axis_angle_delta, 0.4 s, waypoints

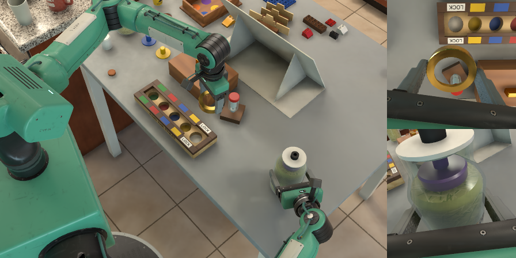R 679 -84 927, 24 92 -31, 97 -25 0, 91. L 554 181 1037, -1 1 -100, -7 100 1, 75. Base. Camera 179 -531 2085, 22 51 -83, 90 -43 -2

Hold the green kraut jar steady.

right position: 0.0 -0.1 0.0; gripper: 8.0
left position: 6.3 -13.6 1.8; rotation: 0.01 -0.03 1.00 23.5; gripper: 6.5
base: 0.0 0.0 0.0
